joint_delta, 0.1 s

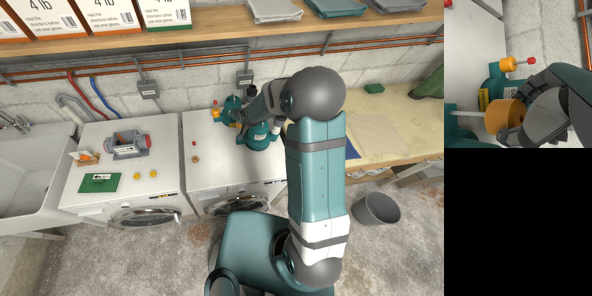R joints -26 37 111 -14 -42, 597 251 199, 41 -25 -88, 52 85 0, 43, tips 15 17 124, 21 75 125, 4 74 125. Torso joints 792. Base. Head 15 58. Camera 7 191 879, 51 14 -85, 26 -97 0

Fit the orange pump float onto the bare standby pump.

R500508499493501485t501520496i500486497m500493498 B500500500 E499500
